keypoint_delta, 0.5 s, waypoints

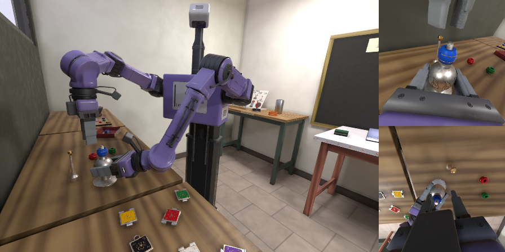R -305 189 506, 0 100 0, -64 0 77, 44. L -274 289 508, -95 26 15, 15 0 99, 59. Base. Camera 343, 1 26 96, 100 -4 0

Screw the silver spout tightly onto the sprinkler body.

R434516499499500501500500501 L499501500499500490502499510 B500500500
